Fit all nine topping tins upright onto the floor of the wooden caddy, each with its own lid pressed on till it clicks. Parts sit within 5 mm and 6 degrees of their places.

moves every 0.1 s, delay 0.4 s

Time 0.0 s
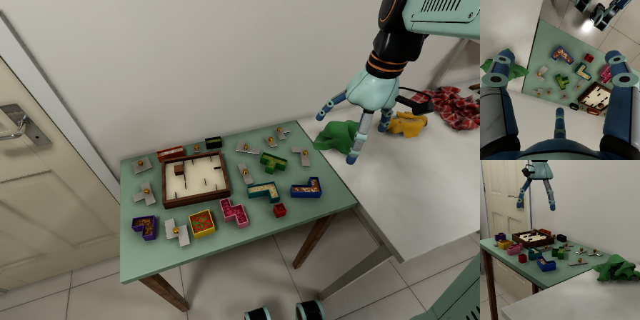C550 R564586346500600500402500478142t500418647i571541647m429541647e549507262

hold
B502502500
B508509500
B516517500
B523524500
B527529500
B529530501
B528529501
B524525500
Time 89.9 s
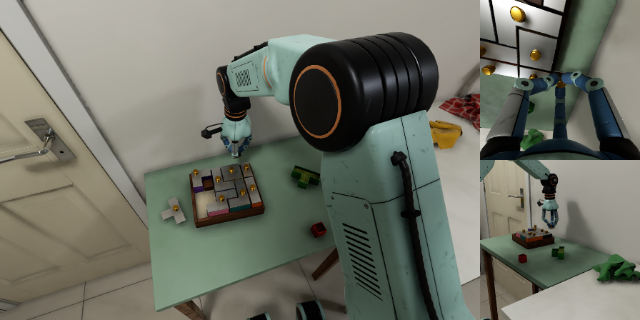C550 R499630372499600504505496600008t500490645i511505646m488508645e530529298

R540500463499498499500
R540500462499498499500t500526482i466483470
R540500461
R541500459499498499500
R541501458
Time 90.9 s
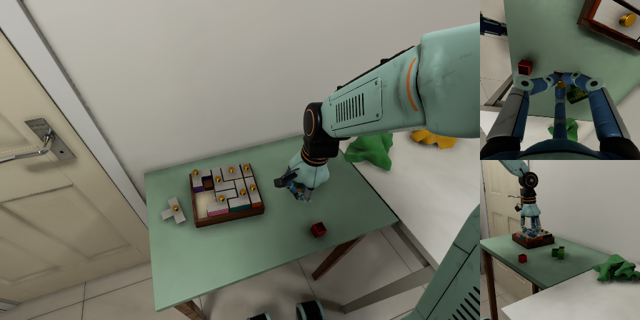C550 R543629332499600504497496600008t500490645i510506646m488508645e547508265

R503511497
R501504500
hold
hold
Ri466484470m534479469
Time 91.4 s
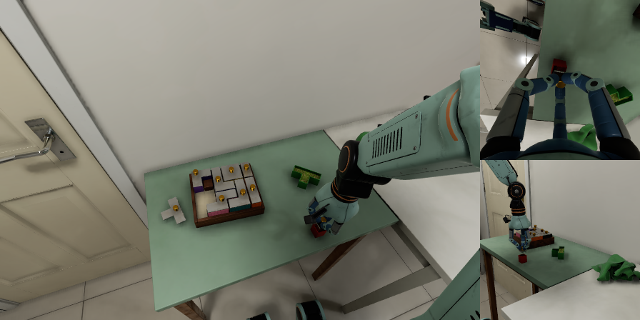C550 R556639317499600504495496600008t500490645i510506646m488508645e549508262

hold
hold
R499502499
R499503498500501500500
R500505499
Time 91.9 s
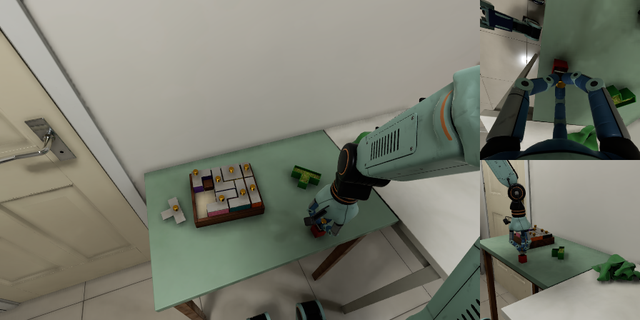C550 R556640317500600504495496600008t500490645i510506646m488507645e549508263

R500506500501501500500
R500506500
R500506499
R500506500
R500506500
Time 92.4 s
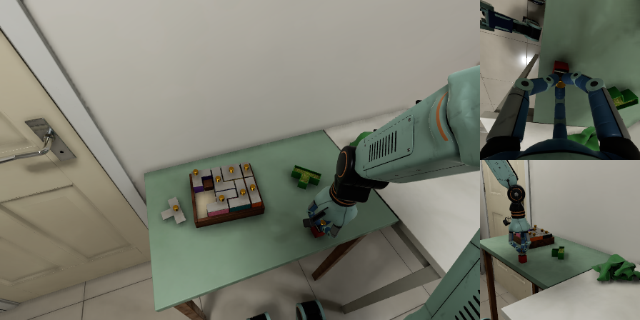C550 R556642317500600504496496600008t500490645i510506646m487507645e549508264

R500507500
R500508500
R500508500t500526481i467481470m534480470
hold
hold
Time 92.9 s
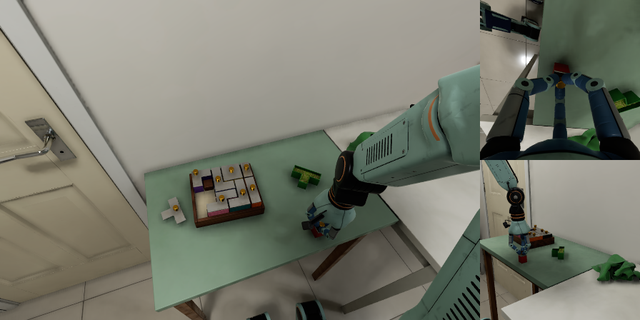C550 R556644317500600505497495600008t500490645i510506645m487507645e549509267

R500504500
R499499501
R495488503499498500500
R489476506499495500500
R478468513500489500500
R467466520500483500500
R458467524499479500500
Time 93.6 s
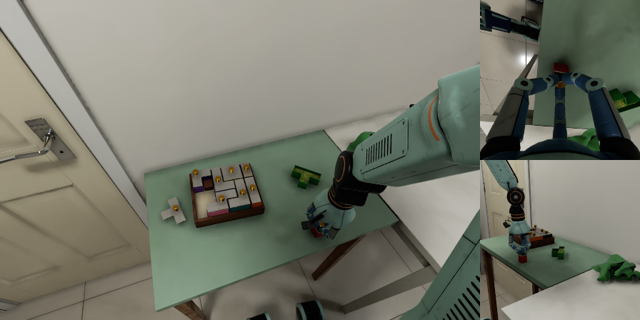C550 R555644317500600504496496600008t500490645i510505645m488507645e549509267

R454471525499478501500
R453480524500477501500
R454489522500476501500
R455496520500476501500
R455499519500476501500
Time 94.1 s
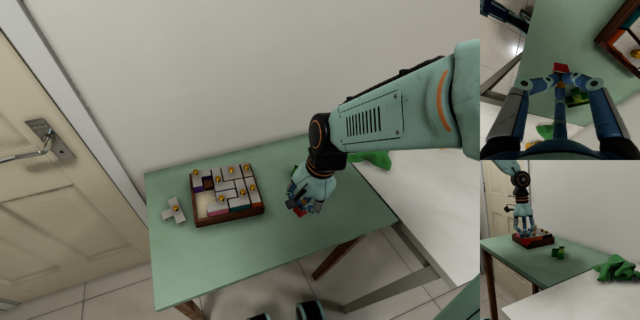C550 R539626326500600503469497595008t500490645i510505645m488507645e548507259

R456500516500476501500
R457501514500476501500
R458501512500476501500
R458501511500476501500
R460500508500477501500
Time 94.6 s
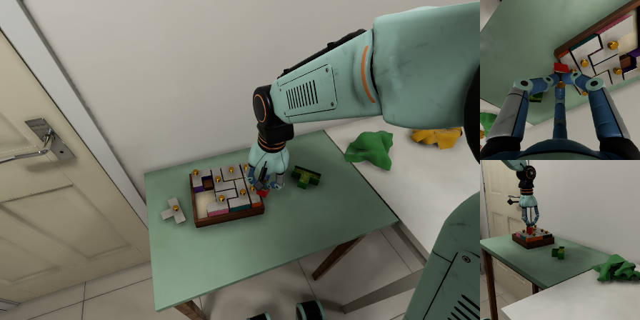C550 R514622338498600502430497572008t500490645i510505645m488507645e543510268

R461500506500477501500
R463500504501478501500
R467500503501480501500
R476501501500485501500
R485503500500490501500
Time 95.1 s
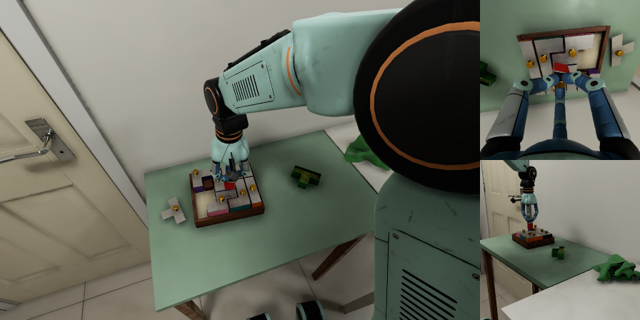C550 R491622343497600501406497534008t500490645i510505645m488507645e534515278

R493504500
R498504500500499501500
hold
hold
hold
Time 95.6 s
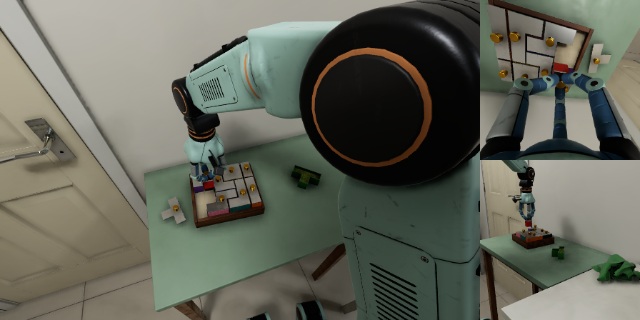C550 R477623344496600500400496505008t500490645i510505645m488507645e527520283

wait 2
R501501500501501501500
R501504500501502502500
R500509500
R500514500500501500500
R500516500
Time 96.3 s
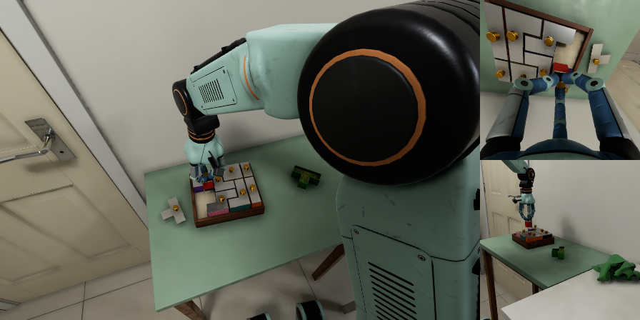C550 R477623344495600500400495506008t500490645i510505645m488507645e527520283

R500516500
R500516500
R500516500
R500513500
R500510500
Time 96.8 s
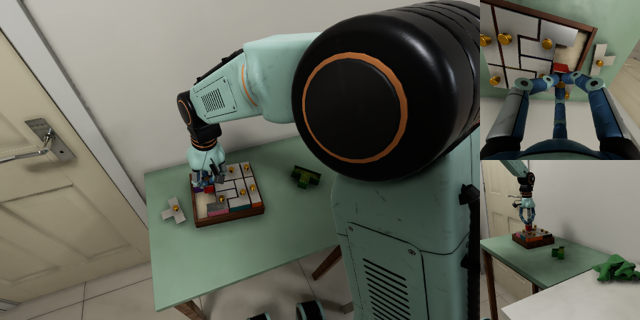C550 R477630344494600501400494508008t500490645i510505645m488507645e526521285

R500508500
R500506500
R500503500
hold
R500502500
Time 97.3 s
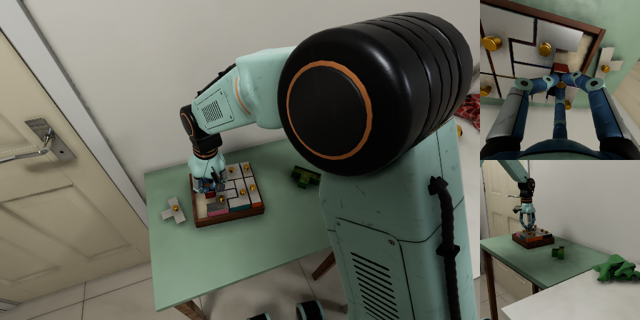C550 R477637344494600501400494508008t500490645i510505645m488507645e524523288

hold
Rt500521487i473486479m527483480
Rt500507497i490495495m510494495
R500501500t500499500i501500500m499500500
R500501500t500497500i502501500m498501500
R500500500t500495500i504502500m496502500
R500497500t500492500i506504500m495503500
R500493500t500492501i506504501m494503501
R499488499500501500500t500495501i504503501m498501501
R496485499500503500500
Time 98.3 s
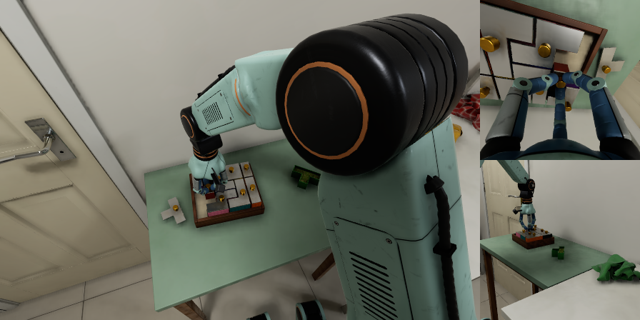C550 R477638345494600501400494508013t500488645i512506646m486508646e523524288

R489489496499509499500
R479495492499516499500
R469499488499525498500
R462502485498531498500
R461508485499532498500
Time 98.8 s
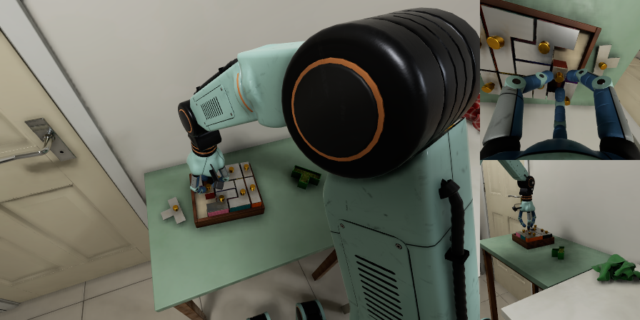C550 R476633344494600501401494510027t500479646i518510646m481511647e524522286

R464514486499530498500
R473520490499523499500
R483523494500514500500
R492517497500507500500
R498509499
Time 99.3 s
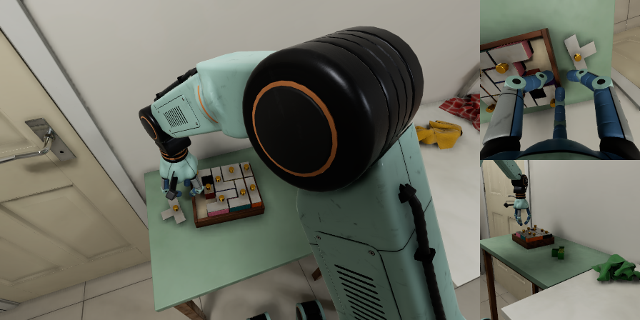C550 R460633338498600501416498554026t500479646i519510646m481511647e515526286

R500504500
hold
hold
hold
hold
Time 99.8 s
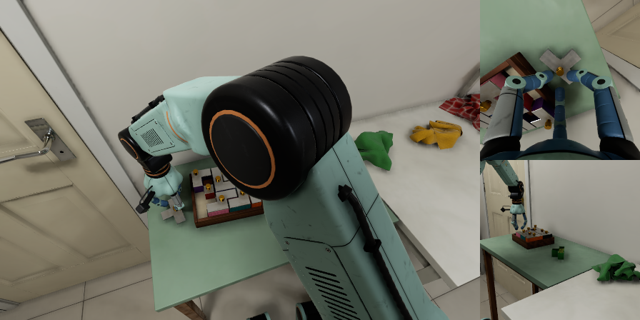C550 R451642335500600500432500573026t500479646i519510646m481511647e508532288

R500505500
R500510500
R500513500
R499514500
R500512500
R500508500
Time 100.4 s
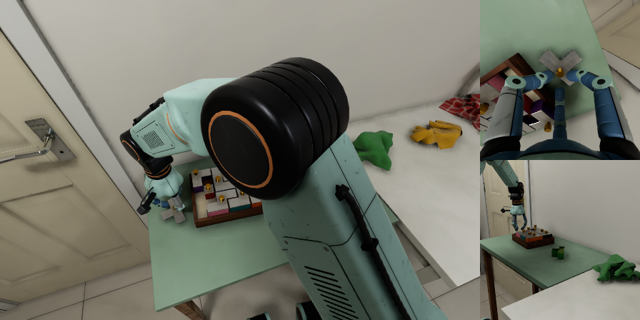C550 R451644335500600500432500573026t500479646i519510646m481511647e507533289

hold
R500501500
hold
hold
R500501500t500504500i496498500m505497500
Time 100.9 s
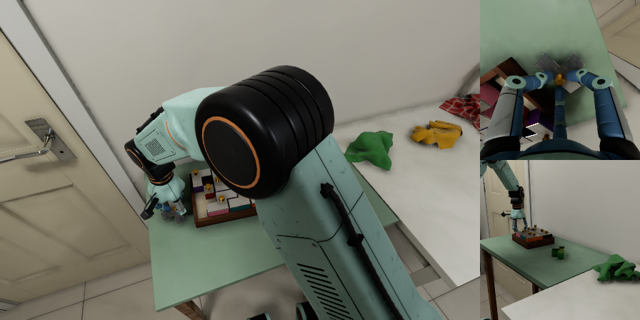C550 R451650335500600500432500573026t500479646i519510646m481511647e506535290

hold
R500501500t500504500i496498500
R500501500t500504501i496498500m505497500
R500502500t500504501i496498500m505497500
R500501500t500505500i496498500m505497500
R500497500t500501500i495497500m501500500
R500492500t500512494i486492492m515491491
R500481500t500523486i473484479m528484478
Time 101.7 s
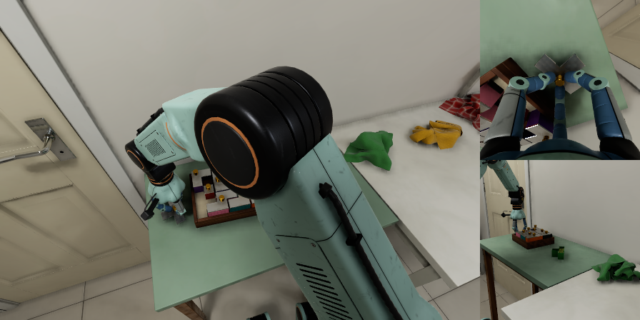C550 R451650335500600500432500573016t500484646i514508647m486508647e505536291

R502470500t500525484i471483476m531482475
R511464503500498500500t500522487i475485480m527484479
R523465507500496500500m527484479
R539471512500493500500t500523486i473485479m529483477
R552478515500491500500
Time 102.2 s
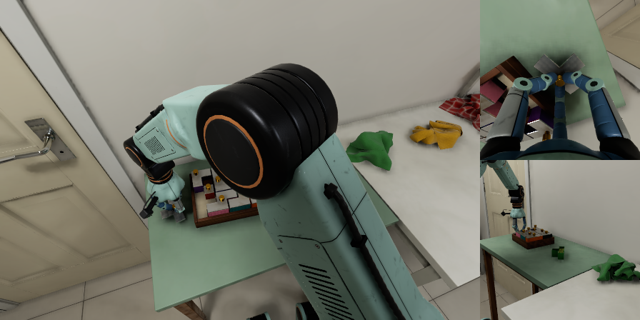C550 R451647335500600500432500573010t500487647i511506647m489506647e507534289

R559487517500490499500
R562496518500490499500t500525484i471482475m531481473
R562500519499490499500t500528481i468481470m534480468
R563500519500489499500t500529480i467480469m535479467
R562500519500489499500
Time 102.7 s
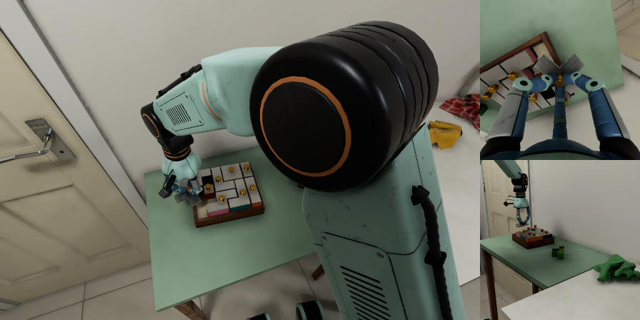C550 R468630339499600501425499566009t500487646i511507646m489506647e520523285

R563500519500490499500
R562501519500490499500
R563501519500489499500
R562500519500489499500
R561501519501490499500
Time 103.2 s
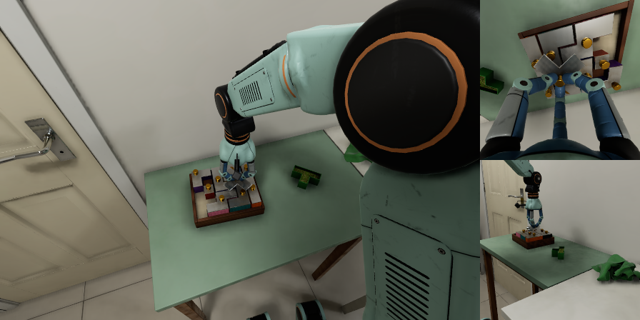C550 R502629349499600500413499549008t500487646i510506646m490506646e534518284

R560507518501490499500
R556514517500490499500
R543521514500493498500
R529526509500495498500
R514520505
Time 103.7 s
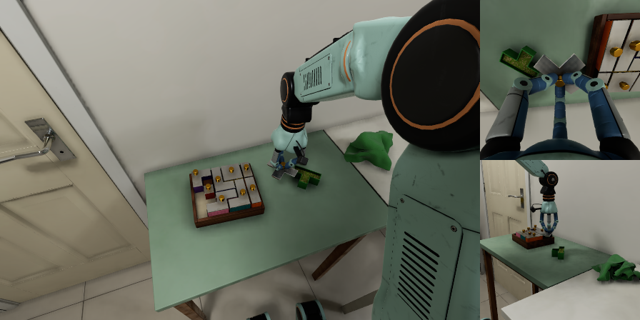C550 R536629359499600500405499531008t500487646i510506646m490506646e544518287

R504511502
R501505501t500527482i469482472m533480470
R500502500t500521487i475485480m527483478
Rt500521488i475485481m526484479
hold
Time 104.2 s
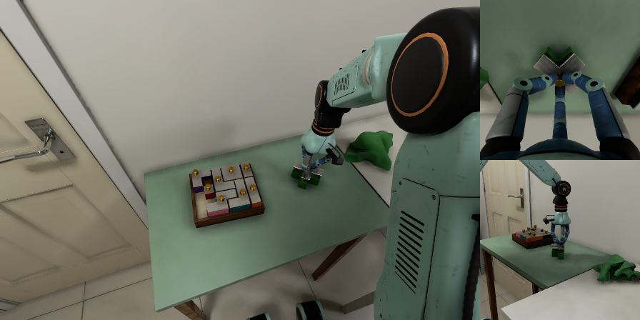C550 R556639365500600500402500519008t500487646i510506646m490506646e550524296

hold
R500501500501501501500
R500503500502502502500
R500504500501502502500
R500505499
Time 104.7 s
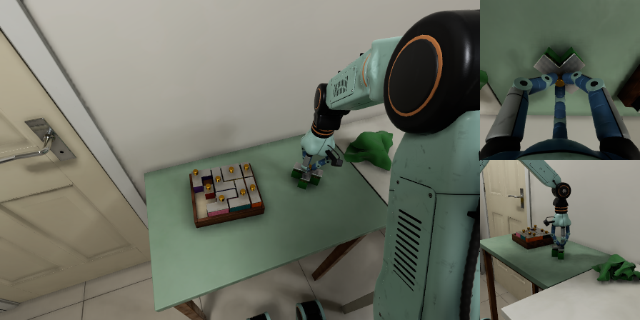C550 R557640365501600500402501520009t500487646i511506646m490506646e550525296

R500506500
R500507500
R500506500
R500506500
R500507500t500523486i474484478m528483477
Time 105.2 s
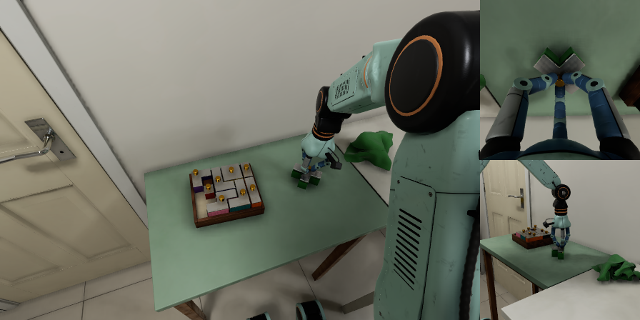C550 R557642365499600502402498522009t500487646i511506646m490506646e551525297

R500509500t500525484i471483475m531481474
Rt499528482i468481471m533479470
Rt500529480i466480470m535480468
hold
hold
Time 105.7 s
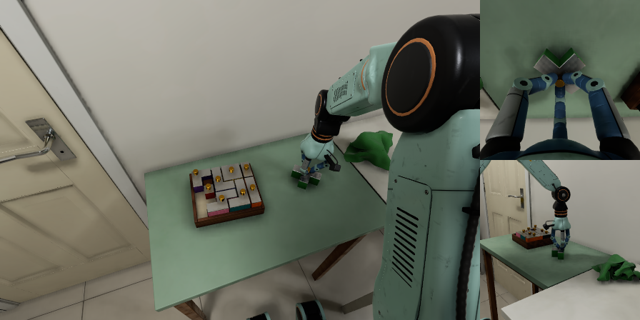C550 R557644366499600502402498522009t500487646i511506646m490506646e551526298

R500504500
R499499499500499500500
R495487498500496500500
R488473496500491500500t500526483i469481473m532480471
R477465492500483500500t500521487i474485480m526483479
R466463487499475500500t500520488i475485481m526484480
R458466485499469499500t500523485i471483477m529482476
R455471484500466499500t500526483i469482473m532480472
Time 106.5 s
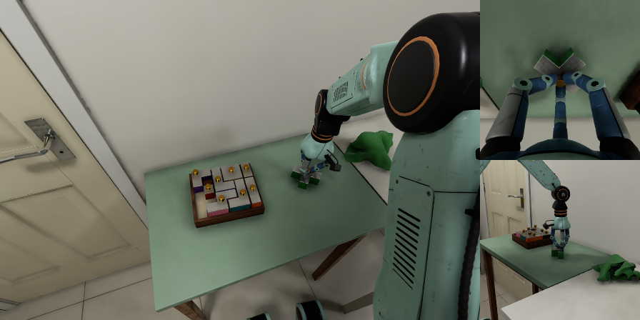C550 R556642365499600502402498519008t500488646i511507646m490507646e551525296

R453481483500464500500t500529480i466481469m534479468
R453491483499465501500
R453497484499465500500
R454499484499465500500
R454500483499465501500
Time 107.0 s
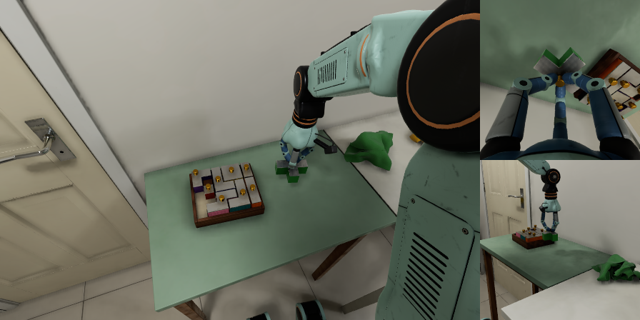C550 R537624358500600502404500471009t500487646i511507646m490507646e545516283

R454500484500465501500
R454500484500466501500
R453500484499465501500
R453500483499465501500
R455500484499466501500
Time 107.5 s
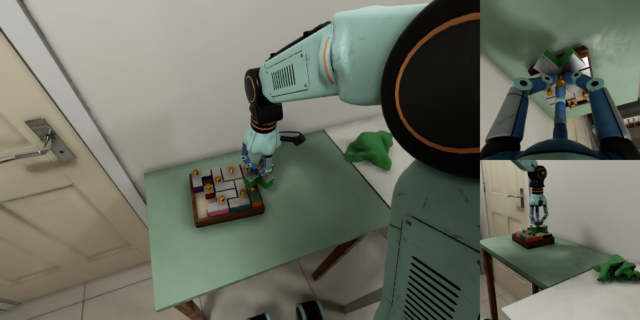C550 R511622349500600500443500418008t500488646i511507646m490507646e539515279

R456499484500467501500
R459500486500469501500
R469501489499476501500
R480503493499485501500
R490503497500493501500
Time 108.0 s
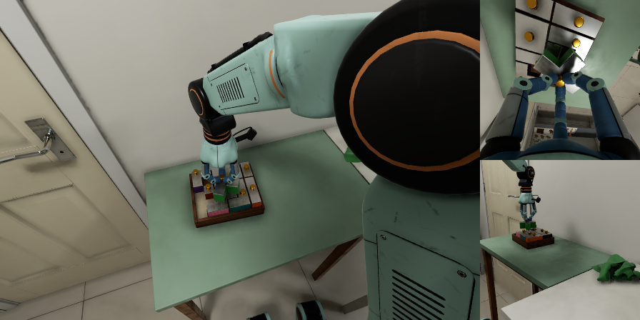C550 R485622340500600499506499400008t500488646i511507646m490507646e530517280

R497503499
hold
hold
hold
R500500500
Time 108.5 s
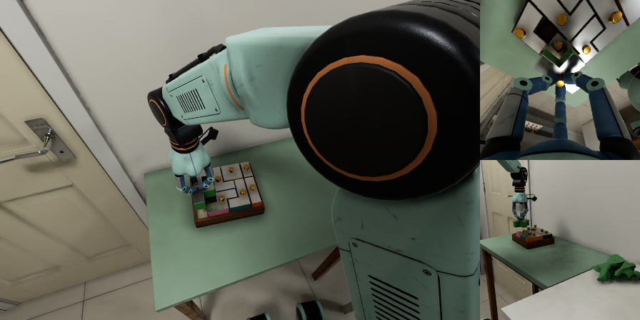C550 R471623335500600499543499410008t500488646i511507646m490507646e524519281

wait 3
R500501500500502500500
R500503500500503499500
R500509500500502499500
R500514500500501500500
R500516500
